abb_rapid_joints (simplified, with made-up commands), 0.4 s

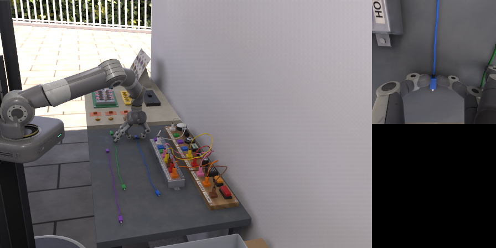R joints -32 69 51 81 142 -68 87, 347 568 6, -2 0 -100, -89 -46 2, 9, tips 0 -19 157, 30 118 162, 0 14 159, -30 116 164. Torso joints 772. Base. Camera 910 -1108 863, -15 91 -39, 98 19 6
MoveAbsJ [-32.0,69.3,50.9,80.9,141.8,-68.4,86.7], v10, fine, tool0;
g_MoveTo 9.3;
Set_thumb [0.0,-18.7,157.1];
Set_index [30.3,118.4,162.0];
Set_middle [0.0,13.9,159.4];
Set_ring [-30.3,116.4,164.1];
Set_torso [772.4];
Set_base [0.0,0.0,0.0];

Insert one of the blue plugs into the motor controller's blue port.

MoveAbsJ [-31.2,67.1,52.1,82.7,140.9,-69.2,88.6], v60, fine, tool0;
g_MoveTo 0.0;
Set_thumb [0.0,-14.9,155.4];
Set_index [30.3,105.8,170.6];
Set_middle [0.0,7.4,155.7];
Set_ring [-30.3,108.5,170.5];
